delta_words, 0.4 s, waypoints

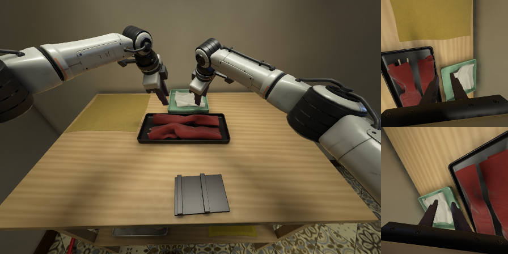R 46 356 570, -2 87 49, -54 40 -74, 42. L -106 338 541, 14 92 37, -2 -37 93, 35. Base. Head 0 43. Camera 440, 0 68 73, 100 0 0

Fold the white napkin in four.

R left 11 down 1 away 2 tipaway 1 cw 14 tipleft 8 L left 28 up 14 near 32 tipnear 4 B500500500
